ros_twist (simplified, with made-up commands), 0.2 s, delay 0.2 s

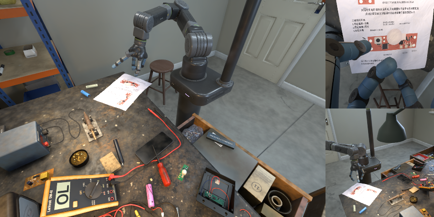R 321 -160 97, 28 -5 -96, -26 -97 -2, 53, tips 0 -27 147, 115 0 128, 0 42 147, 16 0 119. Camera 611 532 532, -41 -58 -70, -82 57 1

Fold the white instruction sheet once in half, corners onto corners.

twist: {linear: {x: -0.049, y: -0.101, z: -0.052}, angular: {x: 0.59, y: -0.30, z: -0.77}}
gripper: {position: 0.052}
thumb: {thumb_x: 0.000, thumb_y: 0.000, thumb_z: 0.000}
index: {index_x: 0.000, index_y: 0.000, index_z: 0.000}
middle: {middle_x: 0.000, middle_y: 0.000, middle_z: 0.000}
ring: {ring_x: 0.000, ring_y: 0.000, ring_z: 0.000}
